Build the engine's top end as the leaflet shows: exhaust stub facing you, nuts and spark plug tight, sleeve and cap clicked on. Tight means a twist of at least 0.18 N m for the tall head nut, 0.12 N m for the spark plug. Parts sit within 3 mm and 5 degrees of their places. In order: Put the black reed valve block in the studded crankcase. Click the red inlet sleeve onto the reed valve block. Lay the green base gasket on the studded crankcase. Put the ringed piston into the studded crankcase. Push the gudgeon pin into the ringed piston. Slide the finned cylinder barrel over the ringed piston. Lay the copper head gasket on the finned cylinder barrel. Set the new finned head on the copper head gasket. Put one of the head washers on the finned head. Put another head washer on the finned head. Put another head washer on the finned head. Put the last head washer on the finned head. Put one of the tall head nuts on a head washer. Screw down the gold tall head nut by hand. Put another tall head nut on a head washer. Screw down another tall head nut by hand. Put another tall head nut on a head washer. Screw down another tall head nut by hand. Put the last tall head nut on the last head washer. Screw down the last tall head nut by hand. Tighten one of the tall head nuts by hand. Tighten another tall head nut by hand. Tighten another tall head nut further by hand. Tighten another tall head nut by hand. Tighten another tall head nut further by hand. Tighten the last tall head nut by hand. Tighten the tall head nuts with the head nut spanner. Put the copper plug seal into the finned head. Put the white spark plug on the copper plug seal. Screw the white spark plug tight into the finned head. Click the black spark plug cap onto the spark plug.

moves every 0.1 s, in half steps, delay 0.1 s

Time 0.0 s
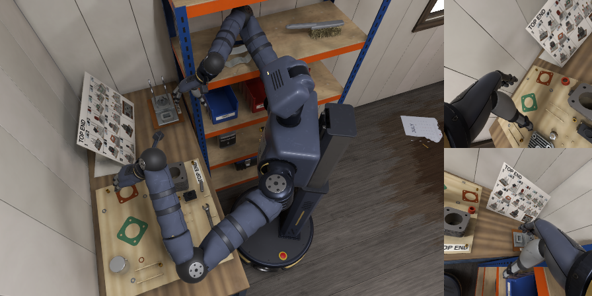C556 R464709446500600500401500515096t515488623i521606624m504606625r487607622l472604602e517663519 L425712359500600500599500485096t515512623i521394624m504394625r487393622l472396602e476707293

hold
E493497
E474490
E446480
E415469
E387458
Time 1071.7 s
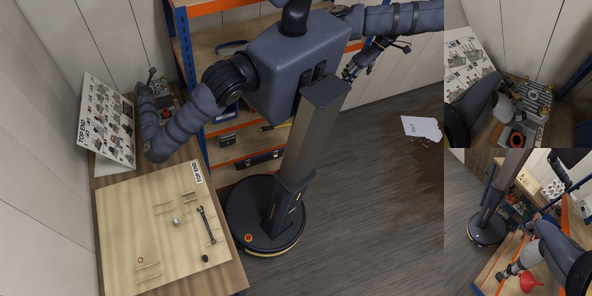C556 R647723491500600500412500452096t515488623i521606624m504606625r487607622l472604602e669623449 L411740497530578555587501452014t517474606i517432608m506457574r490460566l479461560e442697382

L502502500526488488500
L500500500519490492500
hold
hold
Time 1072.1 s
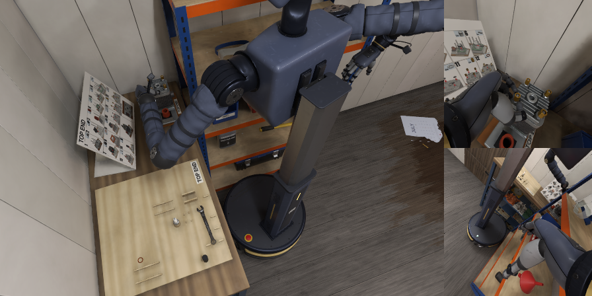C556 R647723491500600500412500452096t515488623i521606624m504606625r487607622l472604602e669623449 L411740498531564571592501460014t517474606i517432608m506457574r490460566l479461560e447701379

hold
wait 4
Lt500495500i500505500
hold
Li501505500
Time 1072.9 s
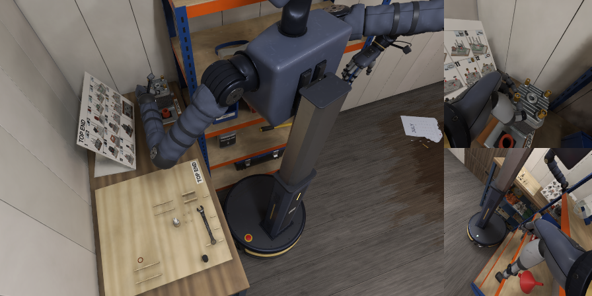C556 R647723491500600500412500452096t515488623i521606624m504606625r487607622l472604602e669623449 L411740498531564571592501460013t517473606i517433608m506457574r490460566l479461560e447701379

Li501505500
Lt500499500i501505500
Lt500498500i500505500
Lt500497500i500500499
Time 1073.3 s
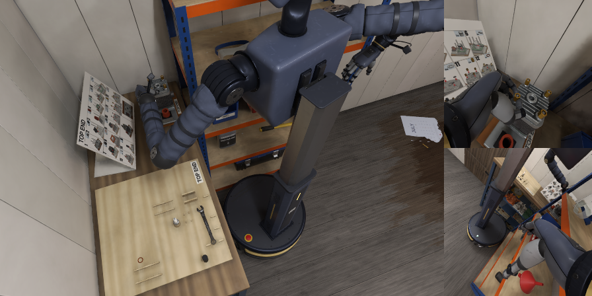C556 R647723491500600500412500452096t515488623i521606624m504606625r487607622l472604602e669623449 L411740498531564571592501460005t517469607i518440608m506457574r490460566l479461560e447701379

Lt500496500i500500499
hold
Lt501496497i501506497
Lt503483489i504518489m500500497r500500498l500499498
Lt504473480i506527479r500500497l501500497
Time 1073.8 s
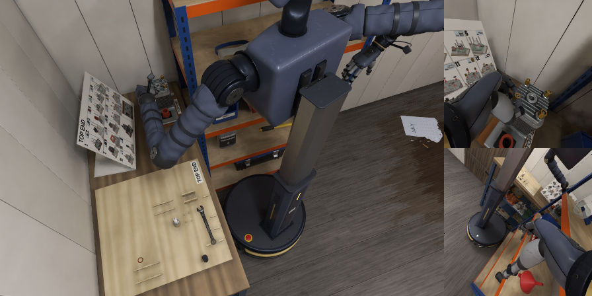C556 R647723491500600500412500452096t515488623i521606624m504606625r487607622l472604602e669623449 L411740498531564571592501460001t518465606i518440608m506457574r490460566l479461560e447701379

Lt505470476i508529475m500500497r500500497l501499497
Li508530474m500500497r500500497l501499498
Lt505470475m500500497r500500497l500500498
Li508531473m500500497r500500497l500500498
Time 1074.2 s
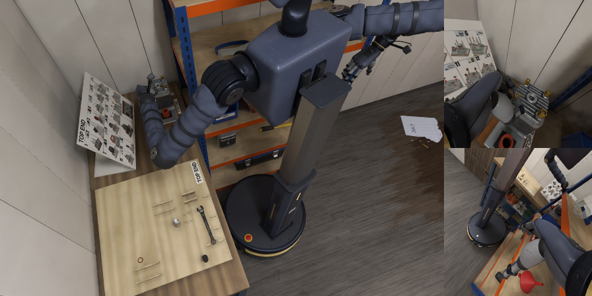C556 R647723491500600500412500452096t515488623i521606624m504606625r487607622l472604602e669623449 L411740498531564571592501460000t518463606i518440608m506456570r490460562l479460556e447701379

Lm500500497r500500497l500500498
hold
Lm500500497r500499497l500499498
L500500502500510500500
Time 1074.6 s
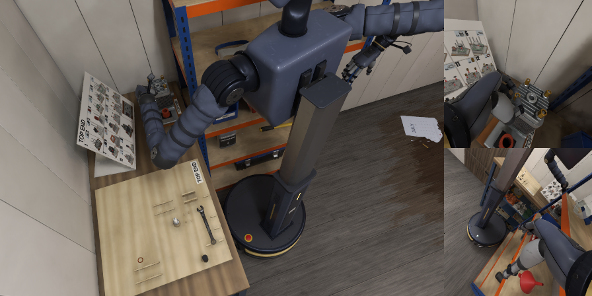C556 R647723491500600500412500452096t515488623i521606624m504606625r487607622l472604602e669623449 L411740498531564571592501460000t518463606i518440608m506456566r490460559l479460554e447701379

L503500505500524500500
L499500502500526498500m500499498r500499499l500499498e429424504
L496500501
hold
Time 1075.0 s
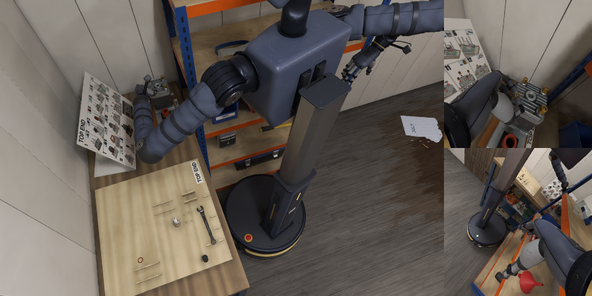C556 R647723491500600500412500452096t515488623i521606624m504606625r487607622l472604602e669623449 L411740497540563566585500447000t519462606i518440607m506456563r491459557l477458551e438691379

Lt504471474i508532473r499499499
hold
L500500502500506500500r499499499
L500500502500514500500l501500500
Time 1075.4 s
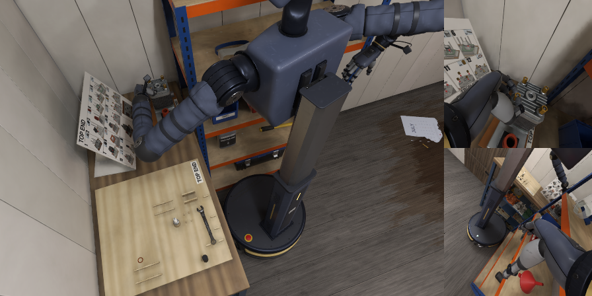C556 R648723491500600500412500452096t515488623i521606624m504606625r487607622l472604602e669623448 L411740497540564566585500447000t519462606i518440607m506455563r490458556l477458550e436690379

L497502503498518500500
L497500503498520500500i508532474
L499502506500514500500t504472476i507529478e498502511
L504504509i507530477
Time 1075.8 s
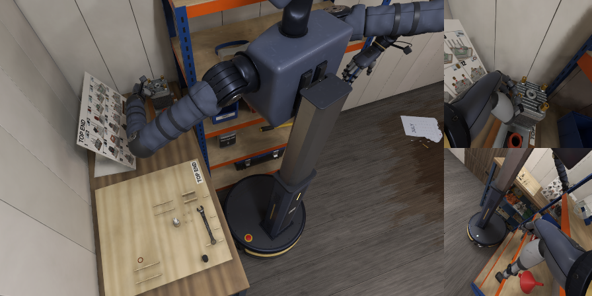C556 R648723491500600500412500452096t515488623i521606624m504606625r487607622l472604602e669623449 L410739496548564560578501437000t518458603i519443605m506455563r490457556l477458551e432685381

Lt504475479i506527481
Li506525483
L503500503500500500500t503474478i506525481
Li506526480
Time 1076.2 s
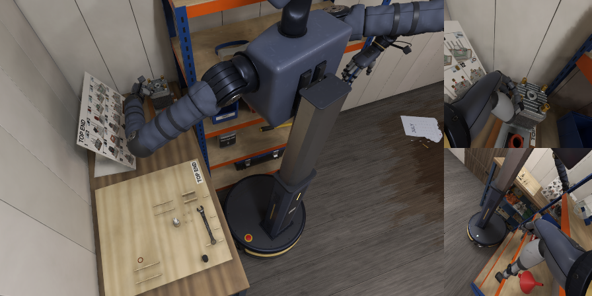C556 R647723491500600500412500452096t515488623i521606624m504606625r487607622l472604602e669623449 L410738496548563560577502436000t520457604i520448604m506455563r490457555l478458551e432685381

Lt504473476i507526478
Li507527478
L504506501
L500500500500500500500i507527477
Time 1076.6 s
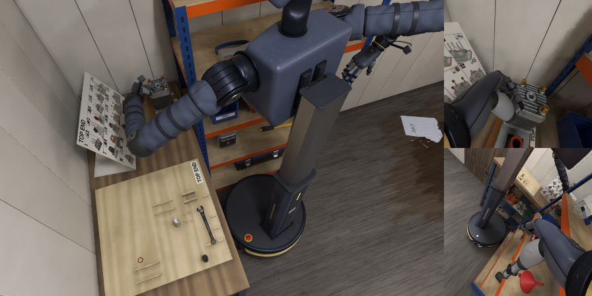C556 R647723491500600500412500453096t515488623i521606624m504606625r487607622l472604602e669623448 L409738497548563561577502437000t520456604i519447605m506455563r490457555l478458551e432684381

R499500502
L500502502t504473474i507528476
hold
hold
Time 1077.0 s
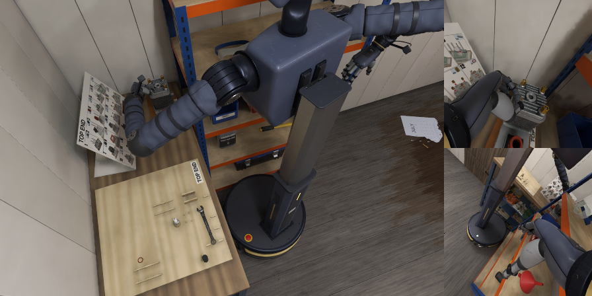C556 R647723491500600500412500453096t515488623i521606624m504606625r487607622l472604602e669623448 L409738497548563561577502437000t520456605i519447606m506455563r490457555l478458551e432685381

L500500500
hold
hold
hold
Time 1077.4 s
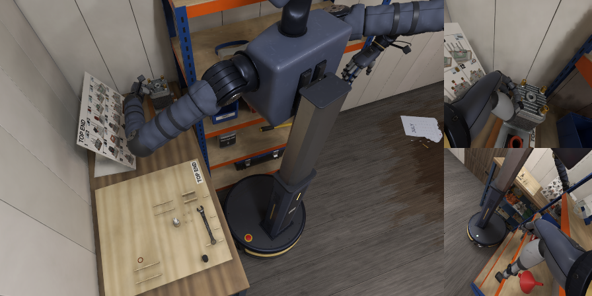C556 R647723491500600500412500453096t515488623i521606624m504606625r487607622l472604602e669623449 L409738497548563561577502437000t520455605i519447606m506455563r490457555l478458551e432684381

hold
Lt503478480i506524481m500500501r500500501l500501501
Lt500493493i502508494m500501505r501503503l501501503
Lt498513501i499490501m500501510r500502506l501502507
Lt497518503i498485502m500500506r500502509l501501504
Lt497517504m500500503
Lt497517504m500500502r500500504l500500502
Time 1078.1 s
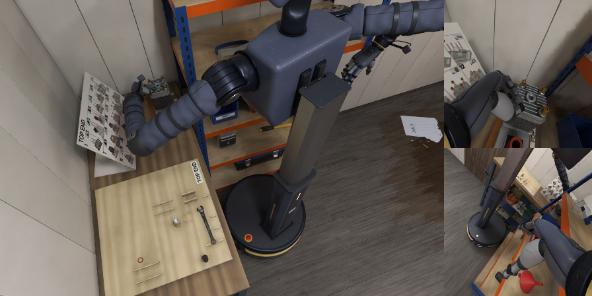C556 R647723492500600500412500453096t515488623i521606624m504606625r487607622l472604602e669623449 L409738498548563561577502437000t520461604i518439607m506457571r490460562l478460556e432685381

L504502491t496516502m500500504
Lt496516502
Lt495516502l500500501
Lt495516501
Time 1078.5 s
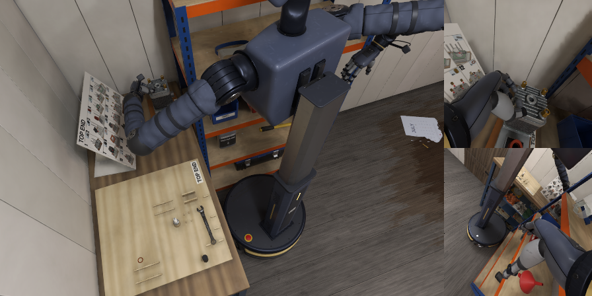C556 R647723492500600500412500453096t515488623i521606624m504606625r487607622l472604602e669623448 L408737499548563561578502437008t520468605i517433608m506457574r490460566l478460558e432685382

Lt495517501l501500501
Lt495517501
Lt496518501
Lt496518501l500501501
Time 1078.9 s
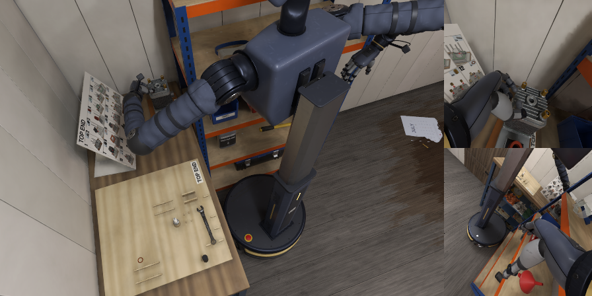C556 R647723492500600499412500453096t515488623i521606624m504606625r487607622l472604602e669623449 L408737499548563561578502437011t518470605i517433608m506456575r490460566l479461559e432685382

Lt497517501
Lt497515500
Lt498514500
Lt498513500
L512506489t498512500
L511506493496504499500
L505502497
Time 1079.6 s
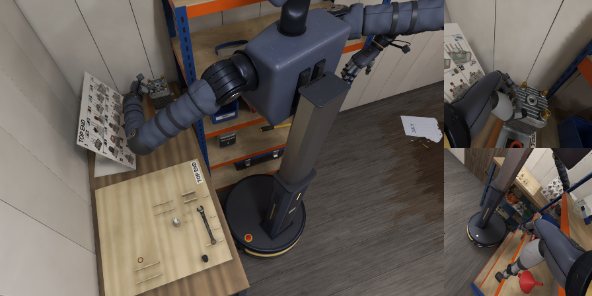C556 R647723492500600500412500452096t515488623i521606624m504606625r487607622l472604602e669623449 L408738499548563561578502437010t519469604i517433608m506456575r490460566l479461560e432685382

L500496500t498513501
R503500497 L500496500
Lt500510501
hold
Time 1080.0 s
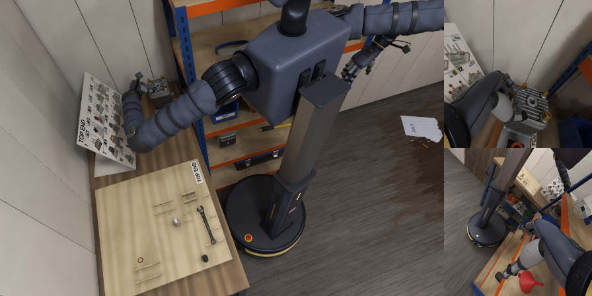C556 R647723492500600500412500452096t515488623i521606624m504606625r487607622l472604602e669623449 L407737500549564559577500436015t518474604i517433608m506456575r490460566l479461560e431685384

Lt502508501
hold
Lt502508501
Lt501504501
Lt499496500
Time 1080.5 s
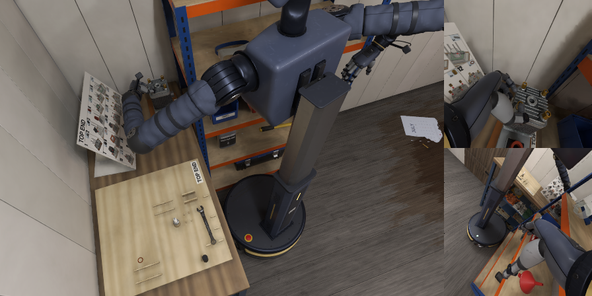C556 R647723491500600500412500452096t515488623i521606624m504606625r487607622l472604602e669623449 L408737499549564559577500436021t520481606i517433608m506456575r490460566l479461560e431685384

L498496500t497493500
L498494500
L498490500
L500488500
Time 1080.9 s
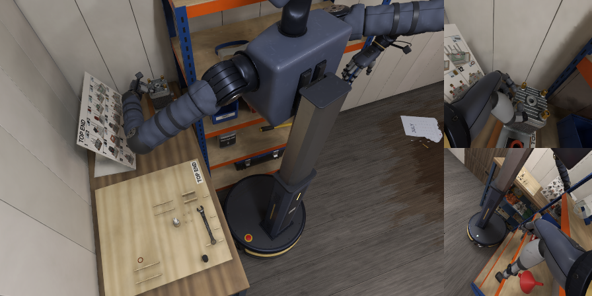C556 R647723491500600500412500452096t515488623i521606624m504606625r487607622l472604602e669623448 L408737499549564559577501436017t518476606i517433608m506456575r490460566l479461560e431684384

R500500500 L500486498
L500488498
L500492500
hold
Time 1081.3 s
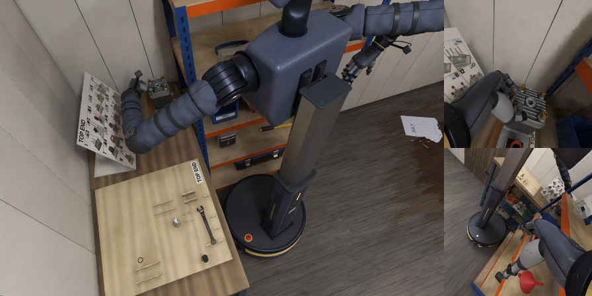C556 R647723491500600500412500452096t515488623i521606624m504606625r487607622l472604602e669623449 L408734499549564559577501436015t518474606i517433608m506456575r490460566l479461560e430683383

hold
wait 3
L500500502
hold
L502500501
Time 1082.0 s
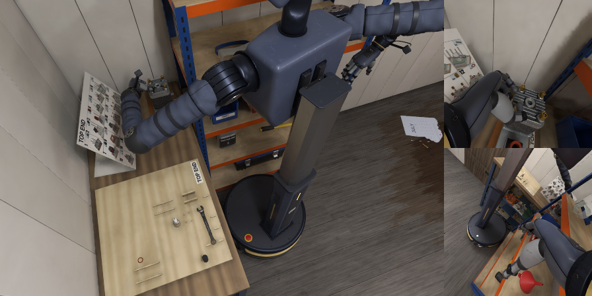C556 R647723491500600500412500452096t515488623i521606624m504606625r487607622l472604602e669623449 L408734499549564559577501436015t518474606i517433608m506456575r490460566l479461560e430682383

hold
L500500500
hold
hold
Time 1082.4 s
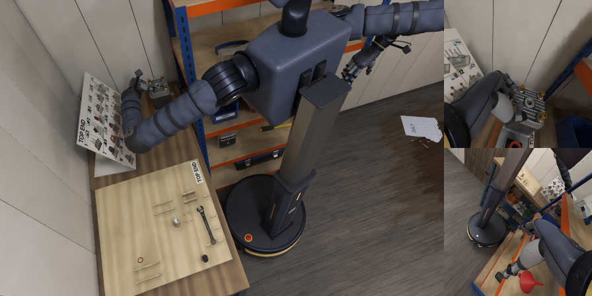C556 R647723491500600500412500452096t515488623i521606624m504606625r487607622l472604602e669623449 L408734499549564559577501436015t518474606i517433608m506456575r490460566l479461560e430682383

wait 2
L503488505499504504500
L507478511496510511500
L509482514491516516500
L512494518488520521500
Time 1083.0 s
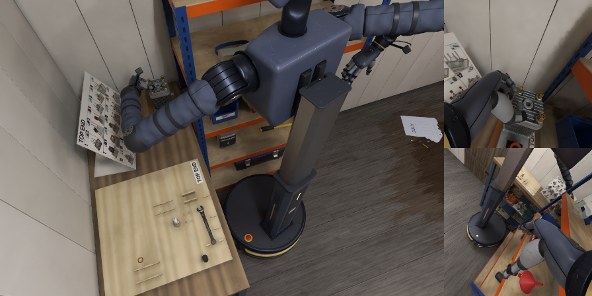C556 R647723491500600500412500452096t515488623i521606624m504606625r487607622l472604602e669623449 L409731500549567557574503433015t518474606i517433608m506456575r490460566l479461560e429681384

L513500522487522524500
L513500522487524525500
L513500522489524525500
L513500522489522523500
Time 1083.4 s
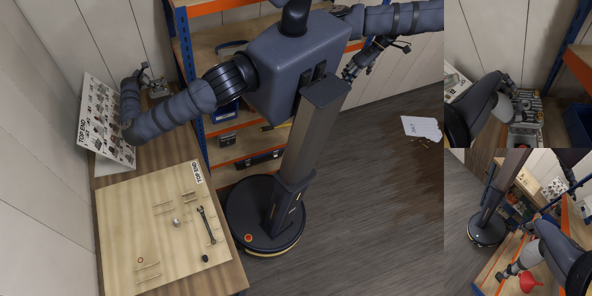C556 R647723491500600500412500452096t515488623i521606624m504606625r487607622l472604602e669623449 L411731504545577544564507423015t518474606i517433608m506456575r490460566l479461560e427680389

L515502521487522524500
L515500521487522525500
L515500521489524525500
L515500521489524523500e494488534
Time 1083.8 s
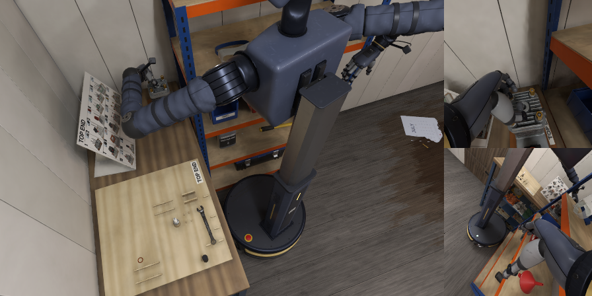C556 R647723491500600500412500452096t515488623i521606624m504606625r487607622l472604602e669623449 L413732508536588529548510413015t518474606i517432608m506456575r490460566l479461560e426679397

L517502521487522524500
L515500521487522525500
L515500521489522525500
L515502521489522523500
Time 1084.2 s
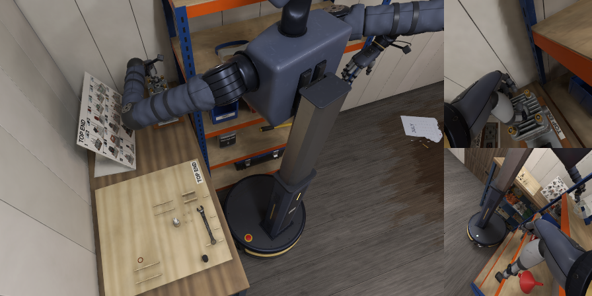C556 R647723491500600500412500452096t515488623i521606624m504606625r487607622l472604602e669623449 L416732512523596515530508405015t518474606i517433608m506456575r490460566l479461560e425677404

L517502519488522521500
L514502517490520521500
L511502514492516518500
L509500510493512514500
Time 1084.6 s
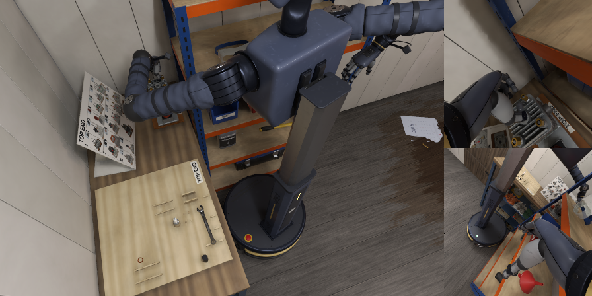C556 R647723491500600500412500452096t515488623i521606624m504606625r487607622l472604602e669623449 L419733516506600504511503401015t518474606i517433608m506456575r490460566l479461560e426676412

L505500505
L500500502
hold
hold
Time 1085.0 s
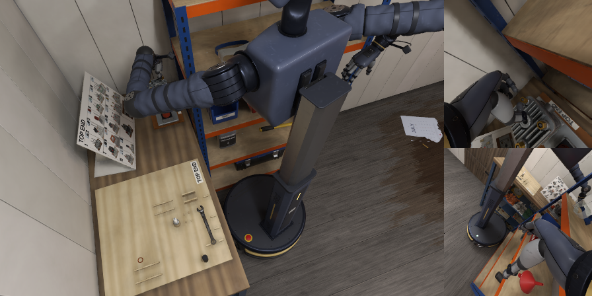C556 R647723491500600500412500452096t515488623i521606624m504606625r487607622l472604602e669623449 L420733517500600500505500400015t518474606i517432608m506456575r490460566l479461560e426675414

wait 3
L500510500500494500500
L501520498500486500500
L501526498500482500500
L500526498500484500500
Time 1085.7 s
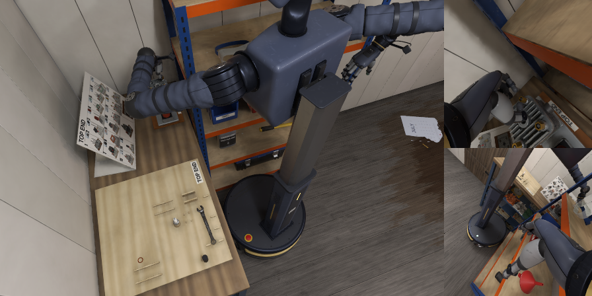C556 R647723491500600500412500452096t515488623i521606624m504606625r487607622l472604602e669623449 L420735517500600500510500401015t518474606i517432608m506456575r490460566l479461560e426677414

L501524498500490500500
L500520500
L500512500
hold
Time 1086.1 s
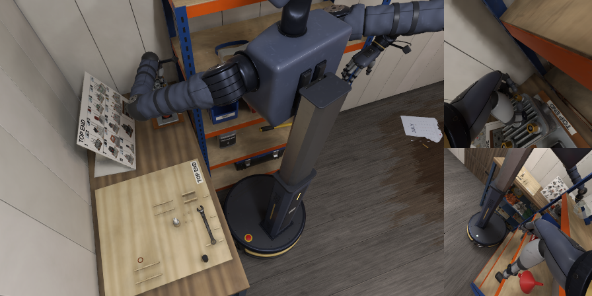C556 R647723491500600500412500452096t515488623i521606624m504606625r487607622l472604602e669623449 L420740517500600500518500402015t518474606i517432608m506456575r490460566l479461560e428679414

hold
hold
L498500499
L496502501500500502500
hold
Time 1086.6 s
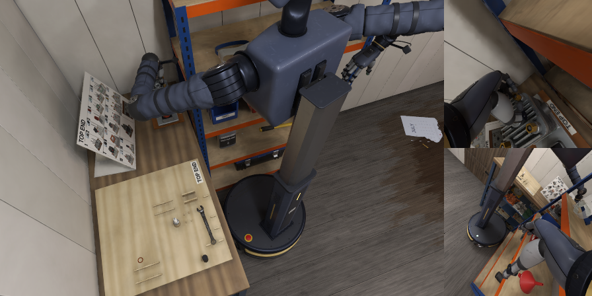C556 R647723491500600500412500452096t515488623i521606624m504606625r487607622l472604602e669623449 L420741517500600500518500402015t518474606i517432608m506456575r490460566l479461560e428679414

L500500500
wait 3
Lt500498500i501505500
hold
Lt500497500i500505500
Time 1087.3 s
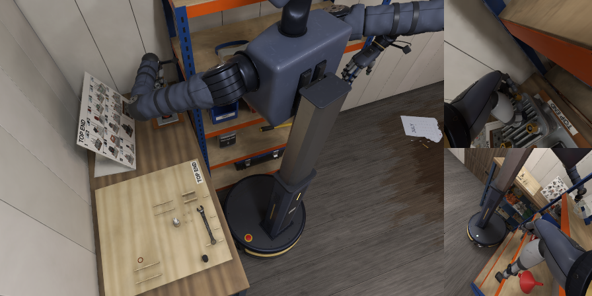C556 R647723491500600500412500452096t515488623i521606624m504606625r487607622l472604602e669623449 L420741517500600500518500402015t518474606i517433608m506456575r490460566l479461560e428679414

Lt500497500i500505500
Lt500497500i500505500
Lt500497500i501505500
Lt500497501i500501500
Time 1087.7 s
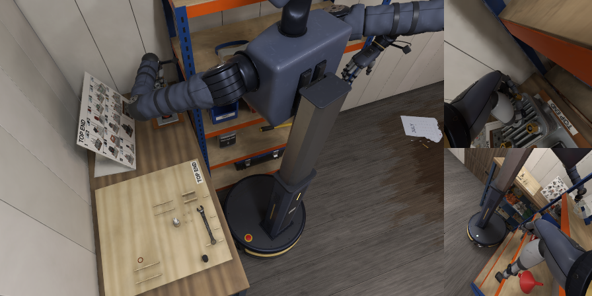C556 R647723491500600500412500452096t515488623i521606624m504606625r487607622l472604602e669623449 L420741517500600500518500402007t518470606i518440608m506456575r490460566l479461560e428679414

Lt500496500
Lt500496500
Lt500495497i501506497m500500499l500500499
Lt502483489i504519488m500500497r500499498l501499498
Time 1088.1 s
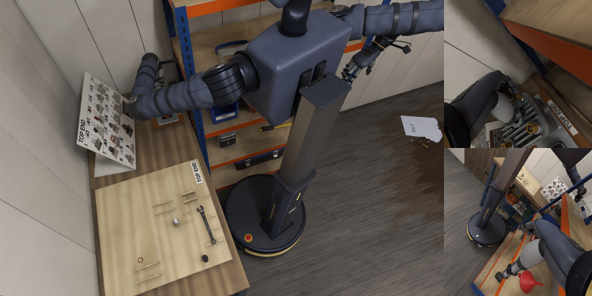C556 R647723491500600500412500452096t515488623i521606624m504606625r487607622l472604602e669623449 L420741517500600500518500402003t517466607i518441608m506456575r490460566l479461560e428679414

Lt504473480i507527478r500500497l501500497
Lt505470476i508529473m500500497r500500497l501500497
Lt505469475i508530472m500500497r500500497
Lm500500497r500500497l501500498
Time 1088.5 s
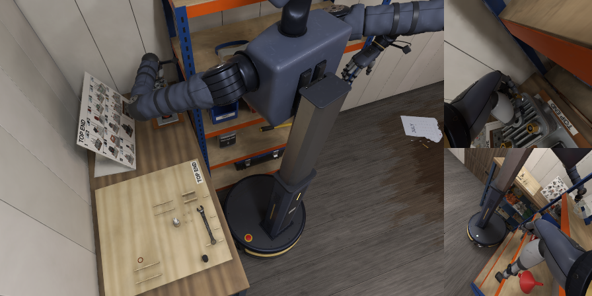C556 R647723491500600500412500452096t515488623i521606624m504606625r487607622l472604602e669623449 L420741517499600500518501402001t518465606i518441608m507456571r490460563l479461556e428679414

Lm500500497r500500497l500500498
Lt504472478i507530475m500500497r500500497l500500498
L501508506t504472478i508532473m500500497r500500497l500499498
R498500502 Lt504474479m500500497r500499497l501499498
